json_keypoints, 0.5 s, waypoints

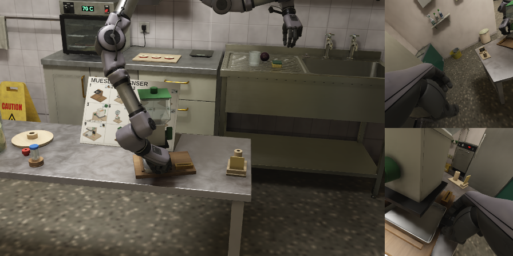R 91 -472 43, -6 31 -95, 97 25 2, 13, tips 15 32 124, 22 61 125, 5 60 125, -12 42 56, -28 40 51. L 666 119 420, -1 -2 -100, -20 98 -2, 39, tips 15 -20 124, 23 -74 125, 5 -74 125, -11 -40 66, -27 -38 60. Base. Camera 209 -1749 756, 1 92 -39, 100 1 3
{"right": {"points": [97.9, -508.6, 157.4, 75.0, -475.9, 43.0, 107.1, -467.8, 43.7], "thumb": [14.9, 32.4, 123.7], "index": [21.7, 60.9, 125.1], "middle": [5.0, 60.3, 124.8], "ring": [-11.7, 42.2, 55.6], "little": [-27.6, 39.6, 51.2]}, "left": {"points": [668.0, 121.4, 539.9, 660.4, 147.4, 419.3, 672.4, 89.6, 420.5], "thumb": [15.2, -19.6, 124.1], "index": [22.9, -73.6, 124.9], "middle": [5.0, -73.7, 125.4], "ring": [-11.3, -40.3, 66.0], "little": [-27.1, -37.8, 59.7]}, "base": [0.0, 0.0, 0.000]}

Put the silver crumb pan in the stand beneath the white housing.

{"right": {"points": [96.7, -504.0, 156.3, 80.2, -469.4, 42.2, 99.6, -464.5, 42.6], "thumb": [19.8, 66.5, 107.0], "index": [19.7, 41.8, 117.0], "middle": [5.0, 42.5, 115.9], "ring": [-11.6, 42.3, 55.5], "little": [-27.4, 39.7, 51.1]}, "left": {"points": [668.0, 121.2, 539.9, 660.4, 147.4, 419.4, 672.5, 89.4, 420.6], "thumb": [15.3, -19.4, 124.1], "index": [22.7, -73.8, 124.9], "middle": [5.0, -73.6, 124.7], "ring": [-11.3, -40.3, 66.1], "little": [-27.1, -37.8, 59.8]}}
